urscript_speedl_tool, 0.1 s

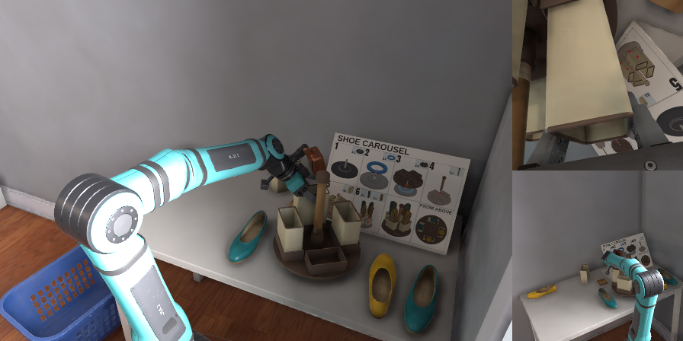R 175 761 1064, 66 74 11, -17 0 99, 54. Camera 925, 0 53 85, 100 0 0

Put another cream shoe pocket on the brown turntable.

speedl(in_tool([0.012, -0.001, 0.020, 0.00, 0.00, 0.00]), a=5)
rq_move(158)
